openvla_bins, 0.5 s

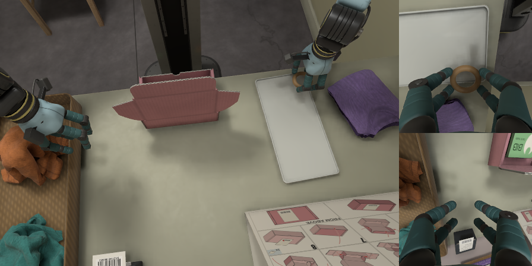R -281 16 593, 30 44 85, 95 -24 -21, 31, tips 18 -23 131, 19 24 131, -19 23 131, -19 -23 132. L 305 -158 756, 2 33 94, -10 -94 33, 44, tips 18 31 131, 19 -30 131, -19 -29 131, -19 30 131. Base. Camera 1507, -2 -33 -94

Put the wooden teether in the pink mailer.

128 128 128 128 128 128 70 128 128 128 128 128 128 128 128 128 128 128 128 94 129 117 130 151 193 67 128 128 128 128 128 128 128 128 128 128 128 128 128 128 128
